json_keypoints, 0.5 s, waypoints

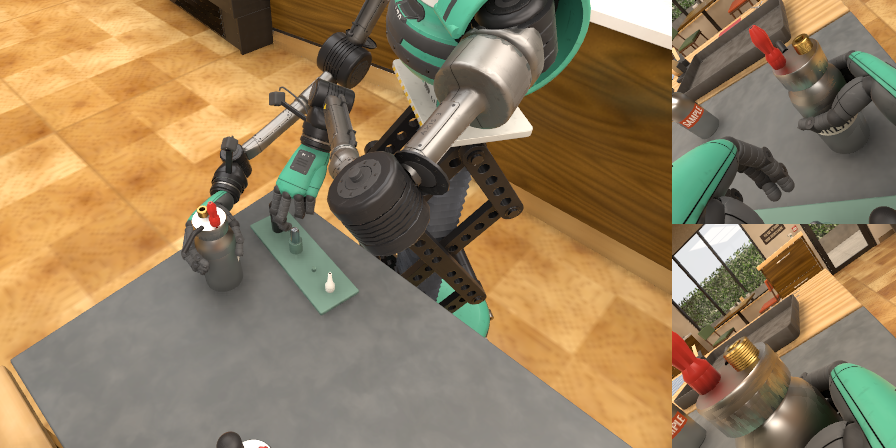R 459 201 92, -29 92 -26, 95 30 1, 48, tips 15 13 123, 21 75 124, 4 78 124, -12 82 121, -27 87 108. L 317 140 122, 3 -1 -100, -64 -77 -1, 48, tips 15 -15 124, 23 -78 125, 7 -78 125, -10 -40 66, -21 -39 60. Base. Camera 355 781 794, -12 -66 -74, -98 18 1
{"right": {"points": [493.5, 90.8, 123.3, 426.5, 191.1, 91.5, 491.7, 211.5, 92.0], "thumb": [15.2, 13.3, 123.1], "index": [20.7, 75.4, 124.4], "middle": [4.5, 77.6, 124.4], "ring": [-12.3, 82.3, 120.9], "little": [-26.8, 86.7, 108.2]}, "left": {"points": [313.0, 141.5, 241.8, 295.2, 114.1, 121.4, 338.5, 166.7, 122.4], "thumb": [15.3, -15.2, 124.5], "index": [23.3, -78.3, 125.5], "middle": [6.6, -78.4, 125.3], "ring": [-10.2, -40.1, 66.1], "little": [-21.3, -38.8, 59.6]}, "base": [0.0, 0.0, 0.000]}

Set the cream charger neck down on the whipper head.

{"right": {"points": [493.9, 90.4, 121.9, 433.8, 192.8, 90.1, 485.0, 208.9, 90.2], "thumb": [16.4, 53.3, 113.2], "index": [20.3, 53.6, 120.3], "middle": [4.8, 62.9, 119.6], "ring": [-11.7, 74.7, 119.9], "little": [-26.4, 85.6, 108.4]}, "left": {"points": [315.3, 141.5, 230.9, 294.7, 115.8, 110.7, 337.5, 168.0, 111.1], "thumb": [15.2, -16.3, 124.5], "index": [23.3, -77.3, 125.5], "middle": [6.6, -77.4, 125.3], "ring": [-10.2, -40.1, 66.2], "little": [-21.0, -38.9, 59.6]}, "base": [0.0, 0.1, 0.000]}
